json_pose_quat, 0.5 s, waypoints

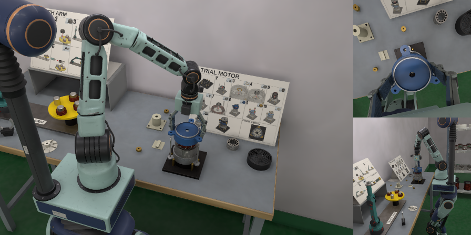R 343 -232 172, 1 0 -100, 1 -100 0, 107. Base. Camera -639 -455 1057, 75 21 -63, 29 -96 3
{"arm": {"position": [0.343, -0.232, 0.172], "rotation": [0.002, 1.000, 0.003, 0.003], "gripper": 0.107}, "base": [0.000, 0.000, 0.000]}

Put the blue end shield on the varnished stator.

{"arm": {"position": [0.342, -0.232, 0.169], "gripper": 0.096}}
